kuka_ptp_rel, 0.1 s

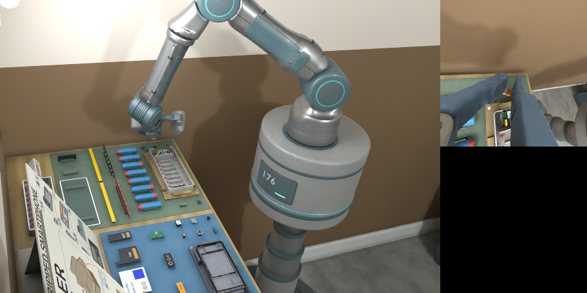R joints 36 51 109 -58 52 -35, 303 -405 67, -55 -43 -72, -71 69 13, 13. Torso joints 284. Base. Camera 1198 658 958, -63 -55 -55, -71 69 13

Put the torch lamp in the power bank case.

PTP_REL {A1 0.08, A2 1.05, A3 -3.06, A4 5.46, A5 3.07, A6 3.16}
GRIP(11.6)
